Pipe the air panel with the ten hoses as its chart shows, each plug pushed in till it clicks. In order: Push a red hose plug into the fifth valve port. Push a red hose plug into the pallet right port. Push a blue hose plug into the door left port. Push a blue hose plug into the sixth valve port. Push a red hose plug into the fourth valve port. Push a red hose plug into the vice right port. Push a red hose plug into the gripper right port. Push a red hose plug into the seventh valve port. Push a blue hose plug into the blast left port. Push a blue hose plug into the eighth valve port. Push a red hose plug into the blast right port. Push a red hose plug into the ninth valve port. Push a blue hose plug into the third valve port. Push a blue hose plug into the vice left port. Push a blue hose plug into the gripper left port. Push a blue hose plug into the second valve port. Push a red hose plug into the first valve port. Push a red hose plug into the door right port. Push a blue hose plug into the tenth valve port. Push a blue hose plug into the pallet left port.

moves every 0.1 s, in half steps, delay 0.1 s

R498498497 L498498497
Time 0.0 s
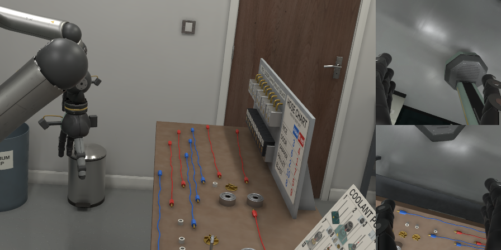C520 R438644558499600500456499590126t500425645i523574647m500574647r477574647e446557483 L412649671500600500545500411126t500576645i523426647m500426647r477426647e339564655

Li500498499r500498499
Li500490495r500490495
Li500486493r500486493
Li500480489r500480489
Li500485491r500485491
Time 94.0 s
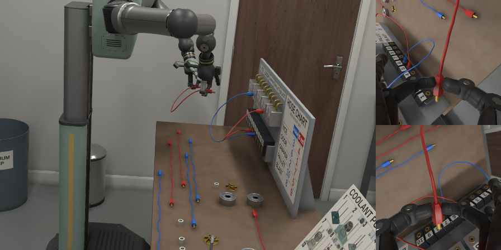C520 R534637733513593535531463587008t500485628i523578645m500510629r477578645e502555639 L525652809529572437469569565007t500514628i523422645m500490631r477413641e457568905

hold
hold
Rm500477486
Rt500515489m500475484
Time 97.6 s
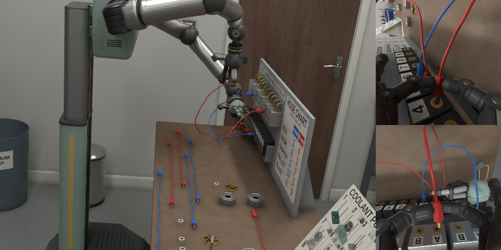C520 R560633756502600506493494600008t500486627i523577645m500511632r477578645e525539688 L579681765513547413497588547007t500514628i523422645m500490631r477413641e509599854

L510502494
L510502494
Rt500514492m500474479 L508500493
L506498499
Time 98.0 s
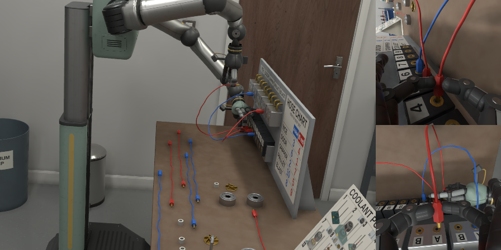C520 R560633756502600506493494600008t500486627i523577645m500511632r477578645e525539688 L582682764513547413497588547007t500514628i523422645m500490631r477413641e510600851

L508496505
L509494507502498499500
L509492511501496497500
Rt500515490m500477481 L509492511501496497500
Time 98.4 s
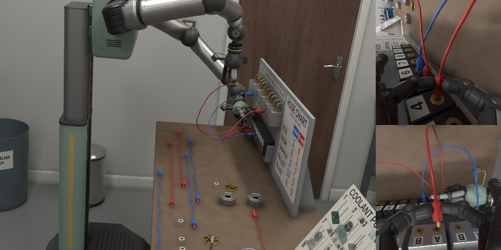C520 R560633756502600506493494600007t500485628i523577645m500509630r477578645e525539688 L582681765514548413497588548007t500514628i523422645m500490631r477413641e510600851

hold
hold
hold
L513494506500492496500
L519494508500488493500
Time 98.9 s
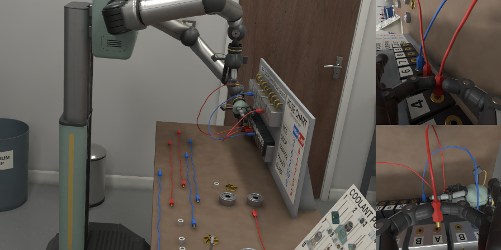C520 R560633756502600506493494600007t500485628i523577645m500510630r477578645e525539688 L583681765515548413497588548007t500514629i523422645m500490631r477413641e510601851

L520494509501490495500
L525492511
L527494510
L526494508t500483489m500527478
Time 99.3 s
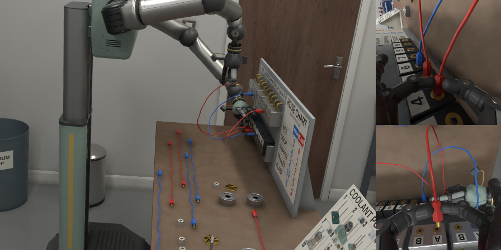C520 R559633756503600506493494600007t500485628i523577645m500510630r477578645e525539688 L584681765519548414496588548007t500514629i523422645m500490631r477413641e510601851

L527494510
L528492511
L528492511
L528492511
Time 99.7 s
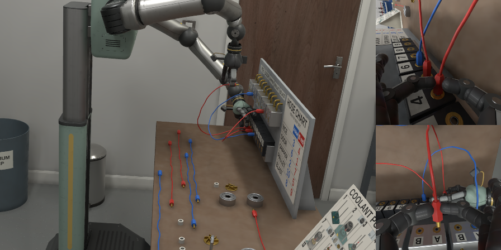C520 R559633756503600506493494600007t500485628i523577645m500510630r477578645e525539688 L584681765519548414496588548007t500514629i523422645m500490631r477413641e510601851

L528492511
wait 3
L526492512
hold
L526490512
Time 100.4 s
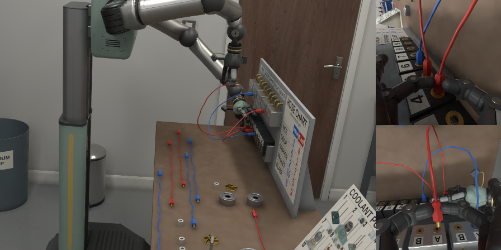C520 R560633756503600506493494600007t500485628i523577645m500510630r477578645e525539688 L585681765520548414496588548007t500514629i523422645m500490632r477413641e510601851

L522490513
L519490512
L521490511
L520490509
L520490507
L520492507
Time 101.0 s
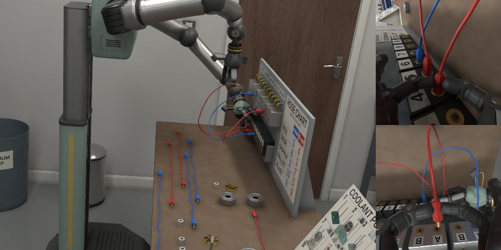C520 R560633756503600506493494600007t500485628i523577645m500510630r477578645e525539688 L586681765521547415496588548007t500514629i523422645m500490632r477413641e509601851

L520494507
hold
L520494509
hold
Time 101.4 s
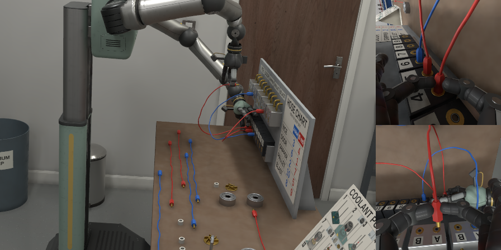C520 R560633756503600506493494600007t500485628i523577645m500510630r477578645e525539688 L586681765521547415496588548007t500514629i523422645m500489631r477413641e509602851

hold
hold
L520492509
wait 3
L517492509
L514494508
L506494506
L499494505t500487491m500522484e504492500
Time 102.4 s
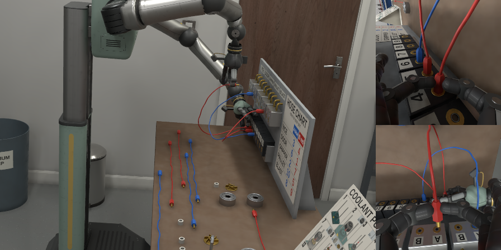C520 R560633756503600506493494600007t500485628i523577645m500510630r477578645e525539688 L586681765522547415496588548007t500514629i523422645m500490632r477413641e509601852

L496494505t500495497m500508495r500499500e506492499
L495496503t500501500m500500501
L496494505m500499500
L495494508t500501500
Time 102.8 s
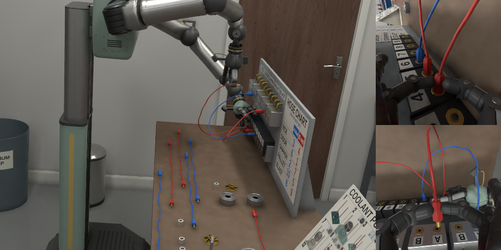C520 R560633756502600506493494600007t500485628i523577645m500510630r477578645e525539688 L585681765522547415496588548009t500515629i523422645m500489632r477413641e509600853

L490490515t500501499m500499499r500502501
L484484528
L472480551t500504500i500488494m500494500r500492495
L459478568t500507500i500486492m500492499r500487491
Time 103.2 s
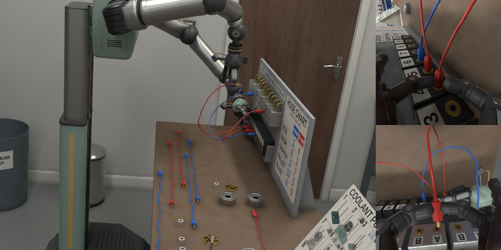C520 R560633756502600506493494600007t500485628i523577645m500510630r477578645e525539688 L583678770521548415497588548011t500516629i523422645m500488631r477414642e507597861

L450476581t500507500i500486492m500492499r500487490
L445478584t500504500i500487491r500492493e460470570
L442480586500500500500i500490493r500496497e457468568
L442478583501498502500i500492494r500496497e451464566
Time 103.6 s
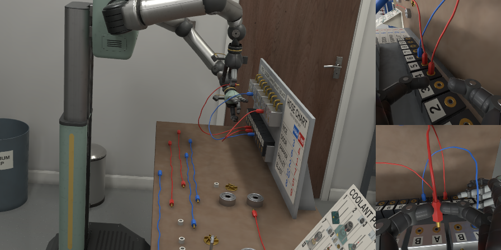C520 R560633756502600506493494600007t500485628i523577645m500510630r477578645e525539688 L572674789521548415496588548025t500522629i523404635m500480630r477403634e497590878

L439470578508488509500i500495496e441456570
L437462566515478514500r500497497e432450569
Rt500515489m500477482 L435454555523468519500r500497497e430442563
L435450548526462524500i500499499
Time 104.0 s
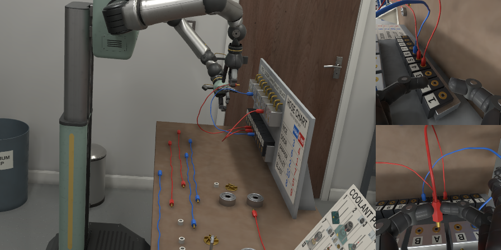C520 R560633757502600506493494600007t500485628i523577645m500510630r477578645e525539688 L559668805528556422483583554026t500523629i523398630m500479631r477400632e482578894

L436448545527460526500r500496496
L437450542529460525500
L437450542530458526500
L437450542530458526500
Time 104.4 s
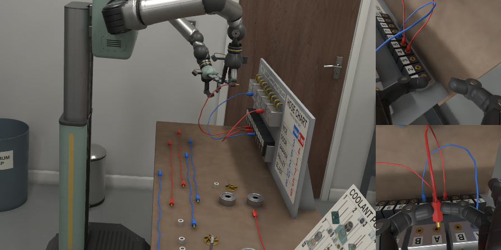C520 R560633756502600506493494600007t500485628i523577645m500510630r477578645e525539688 L545657816537576447451565559026t500523629i523398630m500479630r477400632e467569902

L438450544530458526500
L441452542528460528500
L448458538526464524500e528460488
L459466529523470519500
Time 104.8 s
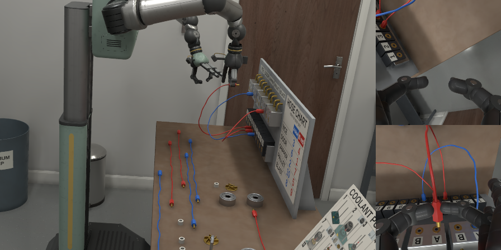C520 R560633756502600506493494600007t500485628i523577645m500510630r477578645e525539688 L532647827533591475424541550026t500523629i523399630m500479630r477400632e467561902

L475478517514482512500
L488490507507492508500
L496496500
hold
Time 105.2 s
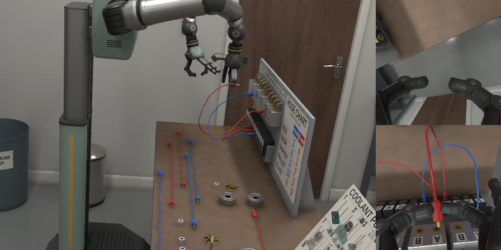C520 R560633756502600506493494600007t500485628i523577645m500510630r477578645e525539688 L527644831528595487415531543026t500523629i523399630m500479630r477400632e469558901

hold
hold
hold
hold
B500500505
